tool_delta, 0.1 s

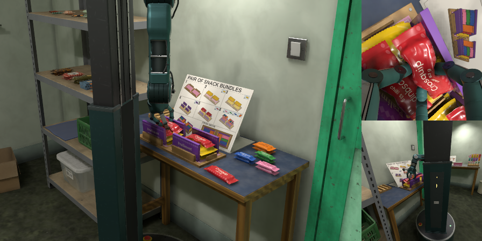R -67 652 1727, 28 93 25, 92 -19 -35, 37, tips 0 -25 152, 24 14 152, -23 13 152. Base. Camera 730, 0 34 94, 100 -1 0

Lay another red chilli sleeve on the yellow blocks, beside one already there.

R502502496495508500514t500489500i508505500m491505500 B500500500
